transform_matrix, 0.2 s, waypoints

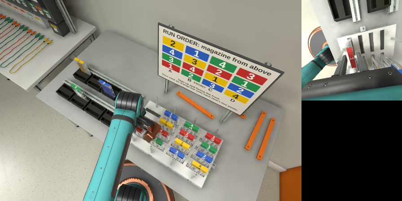R 329 125 135, 0 0 -100, 100 7 0, 29. Base. Camera 154 -116 905, 37 31 -88, 59 -81 -3
matrix: -0.068 0.998 0.000 0.329 0.998 0.068 0.000 0.125 0.000 0.000 -1.000 0.135; gripper: 0.029
base: 0.000 0.000 0.000

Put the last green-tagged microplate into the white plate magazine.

matrix: -0.068 0.998 -0.001 0.327 0.998 0.068 0.000 0.154 0.000 0.000 -1.000 0.160
